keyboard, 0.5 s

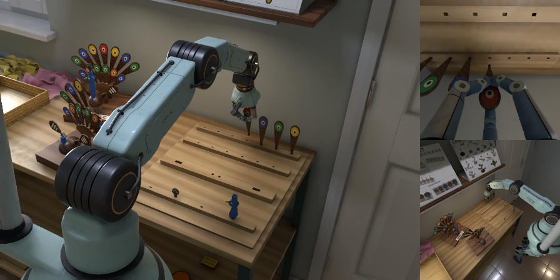R 155 797 1332, 14 95 27, -55 -15 82, 0, tips 0 -5 145, 6 3 145, -9 6 146. Base. Camera 919, 2 56 83, 100 -3 0

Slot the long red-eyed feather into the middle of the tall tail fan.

> r19 z22
